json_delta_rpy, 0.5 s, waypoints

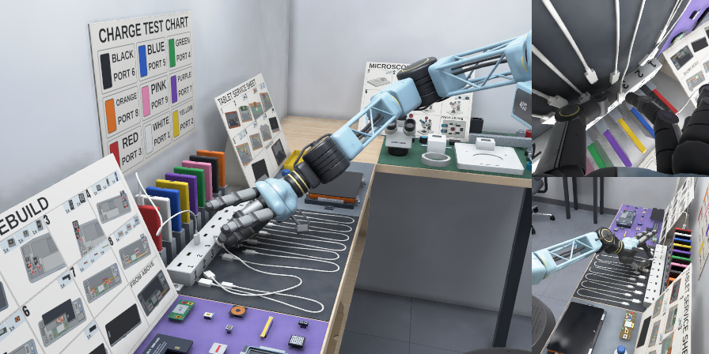R 795 57 43, 75 36 -55, 13 74 66, 16, tips 0 -21 176, 30 125 157, 0 19 178, -30 125 157. Base. Camera 640 1054 574, 7 -93 -36, -100 -8 1

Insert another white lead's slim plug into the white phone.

{"arm": {"position": {"x": 1.6, "y": 0.4, "z": -0.4}, "grip": 0.00, "thumb": {"thumb_x": 0.0, "thumb_y": 9.2, "thumb_z": 0.0}, "index": {"index_x": 0.0, "index_y": 0.8, "index_z": 0.3}, "middle": {"middle_x": 0.0, "middle_y": -6.7, "middle_z": 0.0}, "ring": {"ring_x": 0.0, "ring_y": 0.0, "ring_z": -0.3}}}
